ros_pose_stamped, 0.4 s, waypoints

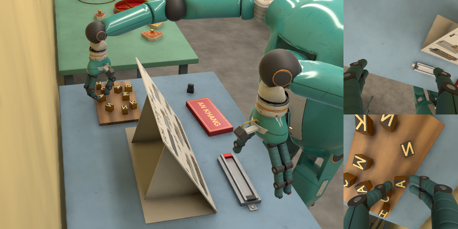R 580 -426 46, 0 0 -100, 97 25 0, 33, tips 0 -26 145, 12 24 147, -12 24 147. L 516 323 254, 0 0 -100, 0 -100 0, 126, tips 0 75 145, 12 -74 147, -12 -74 147. Base. Camera 1024 789 836, -43 -70 -57, -86 50 3
right_pose: {position: {x: 0.5799, y: -0.4263, z: 0.0460}, orientation: {x: -0.610, y: -0.792, z: 0.000, w: 0.002}}
right_gripper: {position: 0.0328}
right_thumb: {thumb_x: 0.0000, thumb_y: -0.0256, thumb_z: 0.1455}
right_index: {index_x: 0.0115, index_y: 0.0244, index_z: 0.1465}
right_middle: {middle_x: -0.0115, middle_y: 0.0244, middle_z: 0.1465}
left_pose: {position: {x: 0.5163, y: 0.3229, z: 0.2544}, orientation: {x: 1.000, y: -0.001, z: 0.001, w: 0.000}}
left_gripper: {position: 0.1261}
left_thumb: {thumb_x: 0.0000, thumb_y: 0.0751, thumb_z: 0.1454}
left_index: {index_x: 0.0115, index_y: -0.0740, index_z: 0.1466}
left_middle: {middle_x: -0.0115, middle_y: -0.0740, middle_z: 0.1466}
base: {forward: 0.0000, left: 0.0000, turn_left: 0.000}

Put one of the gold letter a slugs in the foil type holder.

right_pose: {position: {x: 0.5800, y: -0.4265, z: 0.0396}, orientation: {x: -0.613, y: -0.790, z: 0.001, w: 0.000}}
right_gripper: {position: 0.0333}
right_thumb: {thumb_x: 0.0000, thumb_y: -0.0255, thumb_z: 0.1455}
right_index: {index_x: 0.0115, index_y: 0.0240, index_z: 0.1469}
right_middle: {middle_x: -0.0115, middle_y: 0.0240, middle_z: 0.1469}
left_pose: {position: {x: 0.5163, y: 0.3229, z: 0.2547}, orientation: {x: 1.000, y: -0.001, z: 0.001, w: 0.000}}
base: {forward: -0.0002, left: 0.0000, turn_left: 0.000}
